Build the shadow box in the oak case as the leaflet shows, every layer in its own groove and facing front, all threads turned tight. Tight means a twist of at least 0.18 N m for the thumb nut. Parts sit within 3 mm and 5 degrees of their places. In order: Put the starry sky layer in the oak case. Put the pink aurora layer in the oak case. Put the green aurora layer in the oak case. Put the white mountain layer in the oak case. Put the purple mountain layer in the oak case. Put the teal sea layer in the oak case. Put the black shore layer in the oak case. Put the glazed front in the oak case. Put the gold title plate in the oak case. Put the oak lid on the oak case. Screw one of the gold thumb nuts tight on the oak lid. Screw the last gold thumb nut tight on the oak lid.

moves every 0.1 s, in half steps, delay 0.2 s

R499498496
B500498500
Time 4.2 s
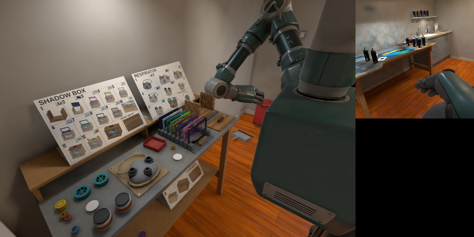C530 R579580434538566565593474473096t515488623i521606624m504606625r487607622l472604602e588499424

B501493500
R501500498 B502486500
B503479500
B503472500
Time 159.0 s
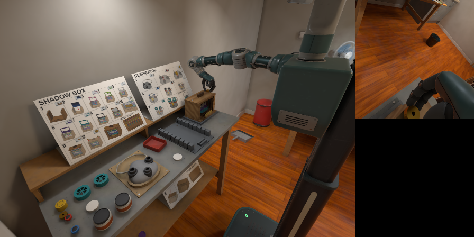C530 R551610543500600500596500473022t514527624i524564625m506566625r490542556l478542551e589548499

R501496496502394500500e559452523
R501498496500384500500m500499499
R499498496502382500500m500500499
R501498496502382501500
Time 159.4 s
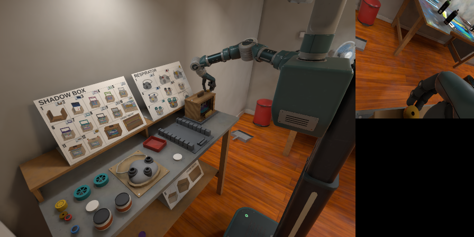C530 R552610543500600500593500537022t514528624i524564625m506565625r490542556l478542551e599537503

R501498494502382501500
R501498496500384500500e609508517
R501498496502384500500
R501500498502384501500
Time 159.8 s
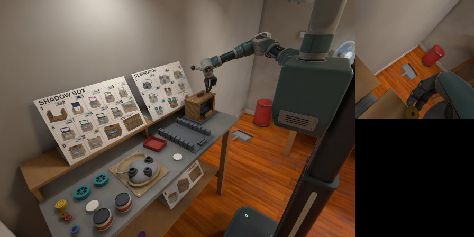C530 R552610543500600500535500594022t514528624i524564625m506566624r490542556l478542551e618532507

R501498498502382501500t501500500i499501500m500501501r500500502l500499502
R501498498500392502500t501501500r500499510l501497508
R500498498500406502500t501507498i499497499m500498499r500499508l501498507
R500500498500418502500t501514497i499493499m500494498r500500502l501500502
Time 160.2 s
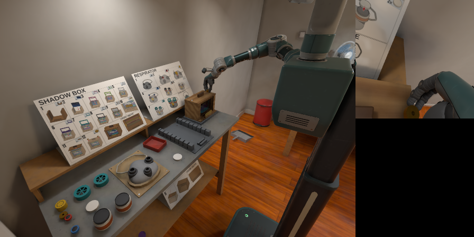C530 R552610542501600500455501589023t515528624i524565625m506566625r490541558l478541553e640535509

R500500498500462502500t501515496i499492498m500493497r500500497l501500497e520514497
R500498502500524502500r500500497l501500498e500518502
R500498502498568500500t500515496i499493498m500493498r500500497l500500498
R500498502498592500500r500500497l500500498
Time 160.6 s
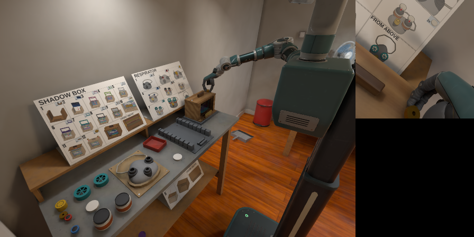C530 R552611541500600500423500564018t516531624i523563625m506565624r490541562l479540556e648538508

R500498502500606500500l500500498
R502498500500616500500r500501497l500501498
R502498500500620500500
R502498500500620498500t501514496i499495499l500501498
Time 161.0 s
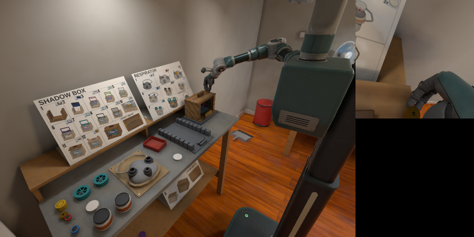C530 R551610542500600499478501597018t515531624i523562625m506565625r490540558l479540553e640539509

R504498499498618499500t501513496m499494498r499501499
R504498499498618499500i499496499l500501499
R503498497498618499500t501512496m500495498r499502499
R505500497500618498500t500512497i500497499e399520475
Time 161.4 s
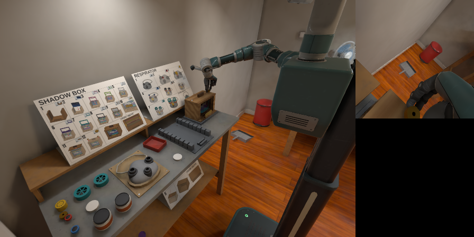C530 R551610543499600500557501582018t515530624i523562625m506565625r490542556l478541551e620540509

R505500495498618499500t500511497m500496499e402516468
R503498495500608498500t500505499i500499500m500498500r500499500
R503498495500596498500t500501500i499500500m499500500
R503500495498578500500t500499500i499501500m500501500e428530466
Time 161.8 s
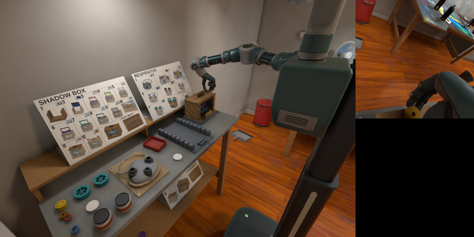C530 R552610543500600500599500512019t515530624i524562625m506565625r489543556l478542551e601543504

R501498494500522500500t500499500i499502500m500502500
R499496496502456501500e518464508
R501498496502414501500
R503498495500396500500
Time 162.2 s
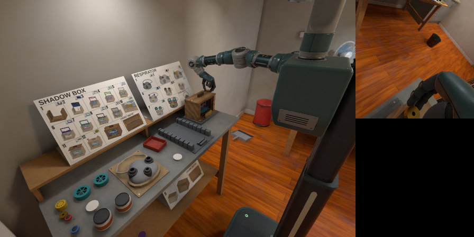C530 R551610543500600500598500478023t515528624i523565625m506567625r490542556l478542551e590547499

R501498496502386500500m500499500
R499498496502382501500
R499496496502382501500
R501498496502382500500e597490520
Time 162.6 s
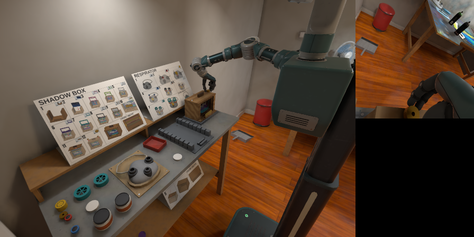C530 R552610543500600500587500550023t515527624i523565625m506567625r490542556l478542551e602536504

R501498496502382500500
R501500496500384500500e617524515
R501496496500384502500
R501500498502382501500
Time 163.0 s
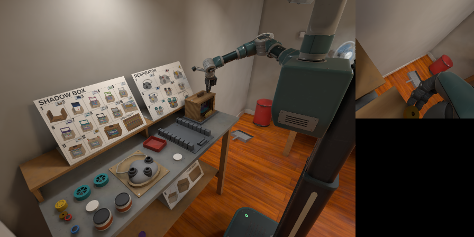C530 R552610543501600500521500598023t515527624i523565625m506566625r490542556l478542551e622532508

R501498498502400501500i501499500
R500498498502442501500
hold
R500498498i500499499
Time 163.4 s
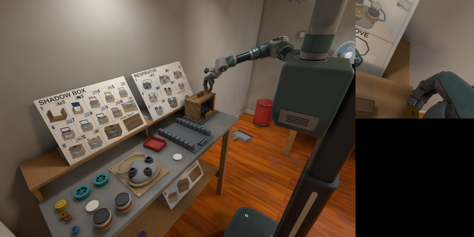C530 R552610542501600500449500586023t515528624i524565626m506566625r490542556l478542551e642537508

hold
R501498498500490502500i500501500m500499500r500498510l501497509
R501500498500462500500t500507499i500498500m500497499r500498509l501497508
R501500498500436500500t501513497i499494499m500494498r500500504l501499504
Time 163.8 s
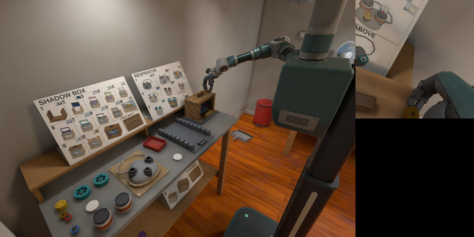C530 R552610542500600500446500584023t515527624i524564625m506566625r490542556l478541551e644537508

R501498498500446500500t501517495i499492498m500493497r500500497l501501498
R501498498500502500500m500493497r500500497e504516501
R500498498500554500500i499492498m500493498r500500497l501500498
R500498500500584500500r500501497l500500498
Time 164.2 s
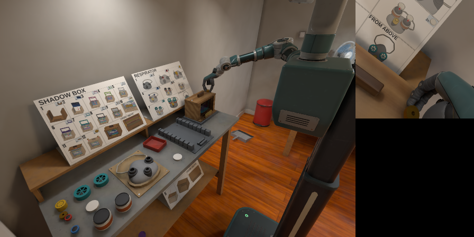C530 R552611542500600500422501562018t516531624i524563625m506564625r490540562l479540556e649538508

R500498500500602500500t501514496l500500498
R500498500500614500500t501513496i498494498m500494498r500501497l500500498
R500498500500618500500t501512497l500501498e400492504
R502498500498620500500t501511497i499495499m500495498r500501498l500501498
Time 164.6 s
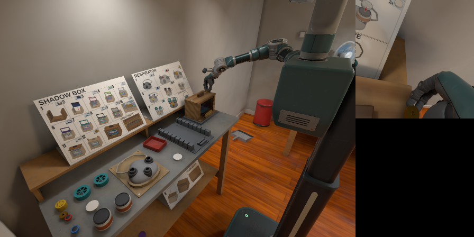C530 R552611542500600499472501596018t515530624i524562625m506564625r490541559l479540554e641539509

R502498500498620499500t501511497i499496499m500496498
R501498498498620499500t501511497m500497499r500501499l500501499
R501498498500618498500t501510497i499497499r500501499
R503498497498618499500
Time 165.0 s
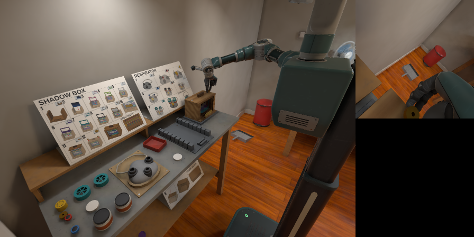C530 R552610543500600500552501585019t515529624i523562625m506564625r490542557l478541552e621539509

R503500497498618499500e404522470
R503498497498612499500t501505499i500499500m500498500
R501496496500600500500t500501500i500500501m500501500
R503500495500588500500t500499500i500501500
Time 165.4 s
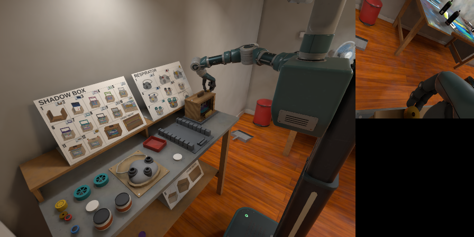C530 R552610543500600499598500519019t514529624i523562625m507564625r490543556l478541551e602544505

R501498496500542500500t500499500i500501499m500501499
R499498496500476500500t501499500i500502499m500501500
R501496496502428501500m500501500
R503498495502402501500e548428521
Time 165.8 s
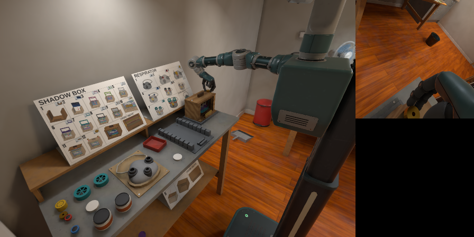C530 R552610543500600499597500474023t514527624i524564625m507566625r490543556l478541551e590549499

R501498496502390500500
R501496496502384500500i500501500r500499502l500499501
R501498496502382500500r500498502l500499502
R501498498502382501500r500499504l501498502
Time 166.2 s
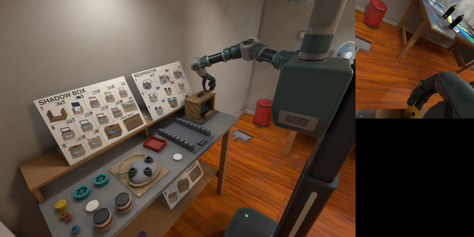C530 R552610543500600500591500542024t515527624i524565625m507566625r490543556l478541551e600537503

R501498496500382500500r500500502l501499502e603494518
R501498494500384500500r500500502e613520518
R499498496502384501500l500500501
R500498498502382501500r500500502l500500502
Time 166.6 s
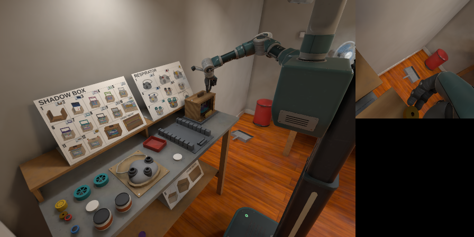C530 R552610543501600499529501596025t515526624i524566625m507567625r490541560l479539554e619532507

R500498498502384501500t500503500m500498500r500499506l500500505
R501498498502396501500t500502499i500501500m499500500
R501498498500412502500t501507499i500498500m500497500r500500502l501500502
R500498498500428502500t501513497i499495499m500495498r500500497l501500498
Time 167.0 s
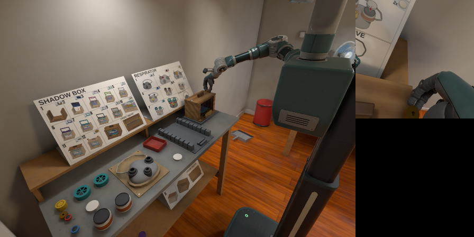C530 R552611542501600500450501587023t515528624i524566625m507566625r490540564l478539558e641536509

R500498498499478502500t501516495i499492498m500492497e514514499
R500498500499536502500r500500497l501500497e497520503
R500498500500576500500t500515495m500492497r500500497
R500498500500598500500t500512497i499496499m500493498l500500498
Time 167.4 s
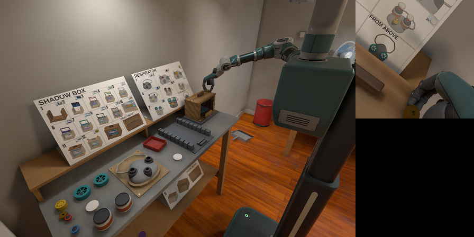C530 R552611542500600499425501566018t516531624i523564625m506565625r490540563l479539557e648538508

R500496502500610500500t500514496i499495499m499492497r500500497l500500498
R500496502500618500500t500515495l500500498e401490505
R502498500500620498500r500501497l500501498
R502498500500620498500l500501498
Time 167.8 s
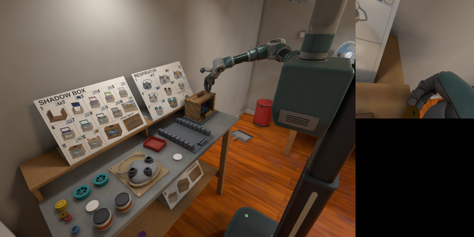C530 R551611542499600499484501599018t515530624i523563625m506565625r491540559l479539554e639540509

R504498499498620499500
R504498499498620499500t501514496i499496499m500494498r499501499l500501499
R504498499498620499500t501516495m500493497
R505498497497618497500r499501499l500501499e403522472
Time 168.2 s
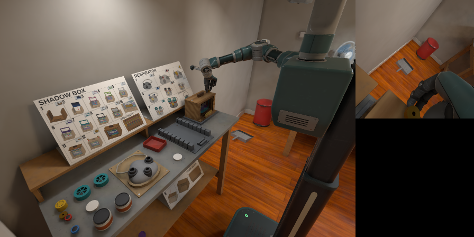C530 R551610543499600500562501578018t515530624i523563625m506564625r491541557l479541552e618540508

R505498497498616499500t501512497i500497499m500495498
R503496497500606498500t500504499i500499500m500498500
R505498495500594498500t500499500i500501500m500501500r500500501l500499501e419530464
R503498495500564500500t500499500i500502500m500501500
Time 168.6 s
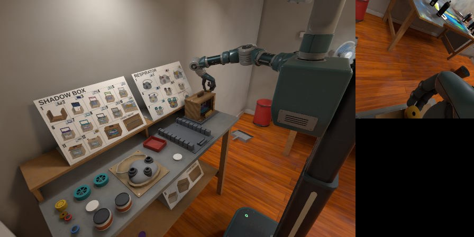C530 R552610543500600500600500507019t515530624i524563625m506565625r490542556l478542551e600544504

R499496496500502502500m500501500
R501498496500444502500
R501496496502410500500e547438517
R501498494502394500500
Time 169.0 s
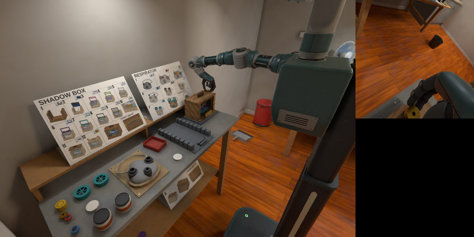C530 R552610544500600500598500482022t515528624i524565625m506566625r490542557l478541552e591547500

R501498494502386500500
R501498494500382500500
R501498496502382500500i500499500
R501498496502382501500e602494521
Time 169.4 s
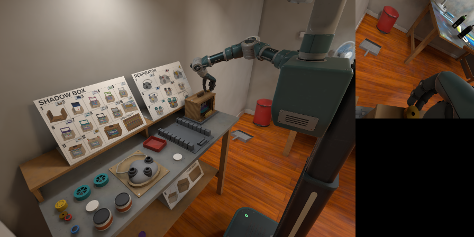C530 R552610543500600500584500554023t515528624i524565625m506566625r490542557l478541552e603535504

R499498496500384502500t500501499
R501498498500384502500e614524514
R500496498502382501500
R501498498502382501500t500501500
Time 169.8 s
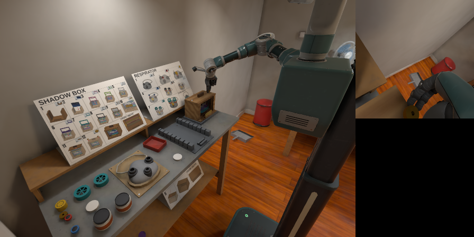C530 R552611542500600499517501598023t515528624i524565625m506566625r490542557l478541552e623532508

R500496498502408501500
R500498498503452503500
Ri499499500
R500498498
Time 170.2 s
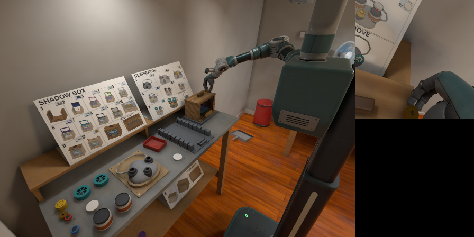C530 R552611542501600500448500586023t515528624i524565625m506566625r490542557l478541552e643536508

hold
R502498500500484500500t500499500i501501500r500498509l501498508
R501500498500454498500t501506499i500498499m500497499r500499508l501498507
R501500498500432498500t501512497i500495499m500494498r500500503l501500503
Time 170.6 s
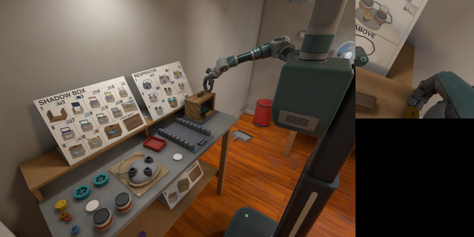C530 R552611542500600500446500584023t515528624i523565625m506566625r490541558l478541552e644537508

R501498498500456500500t501516495i499493498m500493497r500500497l501501497
R501498498500516502500t500514496r500500497l501501497e500518502
R500498498500562502500t500514496i499493498m500494498r500500497l501501498
R500498500500588500500r500501497l500500498
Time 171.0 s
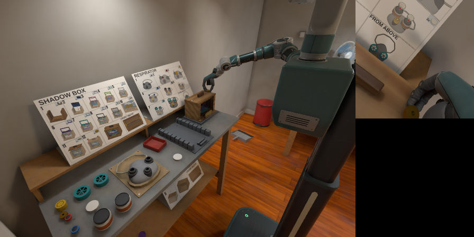C530 R552611542501600499422501563018t516530623i523564625m506564624r490540562l479540556e648538508

R500498500500604500500l500500498
R500498500500616500500r500501497l500500498
R500498500500620500500
R500498500500620498500r500501498l500501498
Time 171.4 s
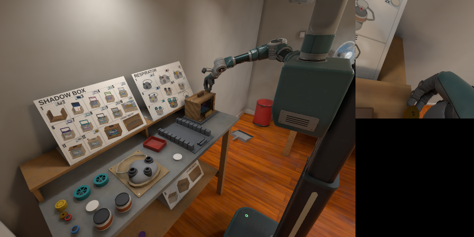C530 R552611542499600499476500597018t515530624i524563625m506564624r490541559l479540553e641539509

R502496500498620499500e387500490
R502498500498620499500
R502496500498620499500
R503498497498618499500t502515495r500501499l500501500
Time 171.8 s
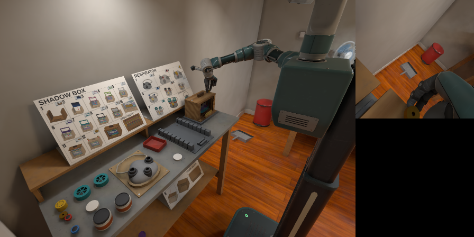C530 R552611543499600500556501583018t515530624i524562624m506563624r490542557l478541551e620539509

R503498497498618499500t503515496i499495499e402524470
R503498497498610499500t501507498i500498499m500497499
R501496498500596498500t499500500i500501500m500501500r500499501l500499500
R503498495498584499500t500499500e425532463
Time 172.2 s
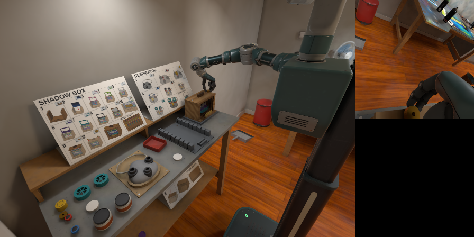C530 R552610543500600500599500515018t514530624i523562625m506564624r490543556l478542551e601544504

R501498496500534500500t501499500i500501500
R499496496502470501500e511468503
R501496494500424502500m500499500
R502496493500402500500
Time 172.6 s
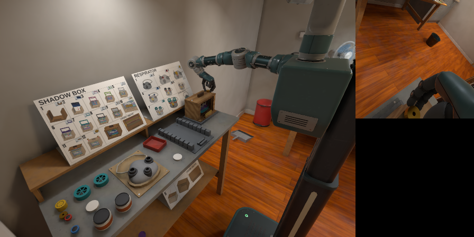C530 R552610544500600500597500476022t514528624i524564625m506566625r490542557l478541551e589548499

R501500496502388500500
R499498496502382500500m500500499
R499498496502382501500
R501498494500384502500t500501500
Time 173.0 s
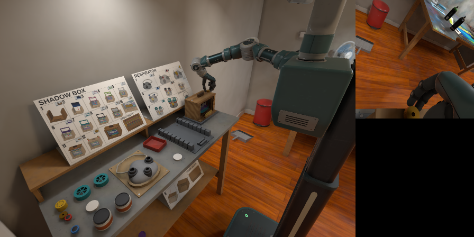C530 R552610543500600500589500545022t514527624i524564624m506565625r490542557l478541551e601537504

R501498496502384500500e603496518
R501498496502382500500t500502500e615524517
R501498496502382501500
R503500497500384502500
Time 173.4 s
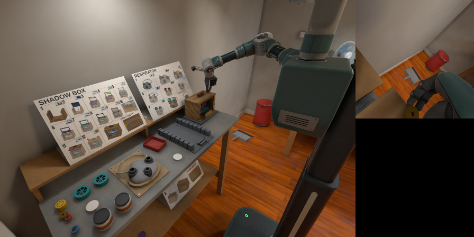C530 R552610543501600500527500596022t514527624i524564625m506565624r490542557l478541551e620532508

R501498498502386501500t501500500i500503501m501500501r500498509l501498508
R500498498502398501500t501501500i500501500m501502501
R500498498500412502500t501507499i499498500m500499500r500500506
R500498498500430502500t501514497i499494499m499495499r500501498l500501499
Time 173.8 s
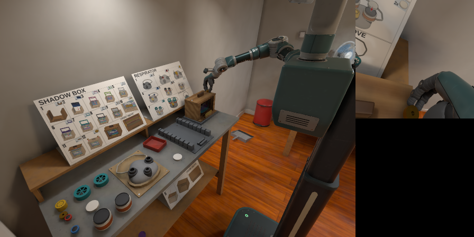C530 R552611542501600500449500586023t515528624i524566625m506566625r490540562l478539556e642537508

R502500500500484502500t501516495i499493498m499493498r500500497l501501497
R502500501498544500500m500494498r500500497e491516504
R500498502498580500500t499516495i499493498m500493497r500500497l501501498
R500498502498600500500l500500498
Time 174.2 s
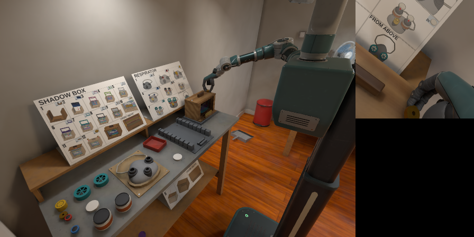C530 R552611541500600500425500566018t517531624i523563625m506565625r490540562l479540556e649539508

R500498502500612500500r500500497l500500498e417490508
R500498502500618500500l500500498
R502498501500620498500m500493498r499501497l500501498
R504498501498620499500
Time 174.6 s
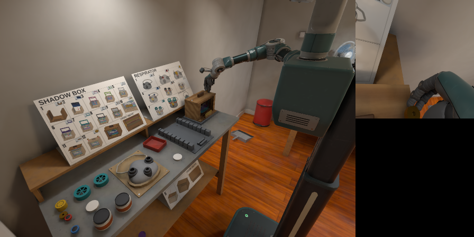C530 R551611542499600499486500599018t516531624i523562625m506565624r491540559l479540554e638539509

R504498499498620499500
R504498499498620499500t500515495i499496499m500494498r500501499l500501499
R505498497498620499500
R505498497497618497500t501514496r500501499e400520471
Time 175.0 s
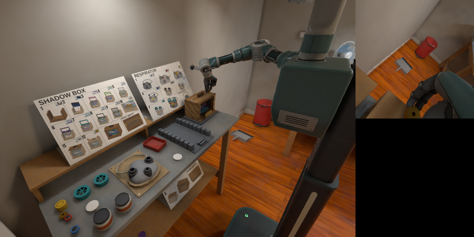C530 R551610543499600500564501577018t515531624i523562624m506565625r490541557l478541552e618540508

R505498497498614499500t500510497i500497499m500496498
R503498495498604499500t500503499i500499500m500499500
R505498495498590500500t500499500i500501500m500501500r500499500
R503498495500562500500i500502500m500502500
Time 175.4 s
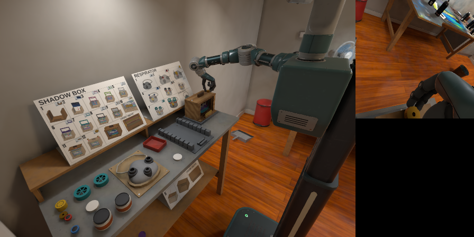C530 R552610544500600500600500506018t515530624i524562625m506565625r490542556l478542551e599544504

R501498494500502500500t501500500
R499498494502446501500
R501498494502410501500
R501498496502394500500m500499500e553422516
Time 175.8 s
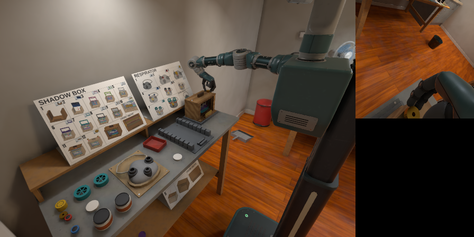C530 R552610544500600499598500482022t515528624i524564625m506567625r490541556l478542551e591549500

R499498496502384500500t499501500
R501494496502382500500
R501498494500382500500
R501498496500384500500e599490519
